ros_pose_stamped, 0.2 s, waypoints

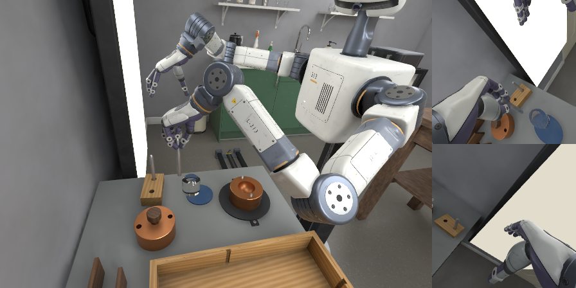R 636 -104 273, 0 0 -100, 100 0 0, 96, tips 15 -12 123, 21 106 124, 4 106 125, -13 107 122, -28 104 102. L 621 118 206, 3 0 -100, -91 40 -3, 0, tips 15 -41 124, 24 -60 126, 6 -53 124, -9 -40 58, -20 -38 54. Camera 655 618 529, -22 -81 -54, -97 22 7
right_pose: {position: {x: 0.6357, y: -0.1036, z: 0.2726}, orientation: {x: -0.707, y: -0.707, z: 0.000, w: 0.000}}
right_gripper: {position: 0.0960}
right_thumb: {thumb_x: 0.0149, thumb_y: -0.0120, thumb_z: 0.1231}
right_index: {index_x: 0.0211, index_y: 0.1056, index_z: 0.1242}
right_middle: {middle_x: 0.0039, middle_y: 0.1063, middle_z: 0.1253}
right_ring: {ring_x: -0.0126, ring_y: 0.1067, ring_z: 0.1216}
right_little: {little_x: -0.0281, little_y: 0.1043, little_z: 0.1022}
left_pose: {position: {x: 0.6215, y: 0.1182, z: 0.2065}, orientation: {x: -0.546, y: 0.838, z: -0.009, w: 0.013}}
left_gripper: {position: 0.0000}
left_thumb: {thumb_x: 0.0150, thumb_y: -0.0413, thumb_z: 0.1235}
left_index: {index_x: 0.0239, index_y: -0.0597, index_z: 0.1258}
left_middle: {middle_x: 0.0058, middle_y: -0.0528, middle_z: 0.1238}
left_ring: {ring_x: -0.0094, ring_y: -0.0397, ring_z: 0.0583}
left_little: {little_x: -0.0204, little_y: -0.0380, little_z: 0.0541}

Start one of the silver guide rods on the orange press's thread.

right_pose: {position: {x: 0.6356, y: -0.1042, z: 0.2723}, orientation: {x: -0.707, y: -0.707, z: 0.000, w: 0.000}}
left_pose: {position: {x: 0.5657, y: 0.1198, z: 0.2057}, orientation: {x: -0.533, y: 0.846, z: -0.012, w: 0.014}}
left_thumb: {thumb_x: 0.0164, thumb_y: -0.0557, thumb_z: 0.1176}
left_index: {index_x: 0.0217, index_y: -0.0497, index_z: 0.1224}
left_middle: {middle_x: 0.0057, middle_y: -0.0498, middle_z: 0.1225}
left_ring: {ring_x: -0.0095, ring_y: -0.0399, ring_z: 0.0579}
left_little: {little_x: -0.0202, little_y: -0.0387, little_z: 0.0537}
